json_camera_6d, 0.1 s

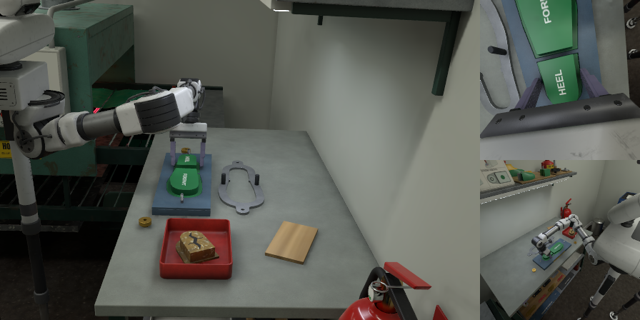R -161 7 1462, -3 100 3, -100 -3 -7, 76. Base. Camera 607, 5 -92 -38
{"arm": {"position": [-0.161, 0.007, 1.462], "rotation": [0.069, 0.032, -0.997, -0.997, -0.030, -0.070], "gripper": 0.076}, "base": [0.000, 0.000, 0.000]}

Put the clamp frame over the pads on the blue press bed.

{"arm": {"position": [-0.161, -0.003, 1.462], "rotation": [0.070, 0.033, -0.997, -0.997, -0.031, -0.072], "gripper": 0.076}, "base": [0.000, 0.000, 0.000]}
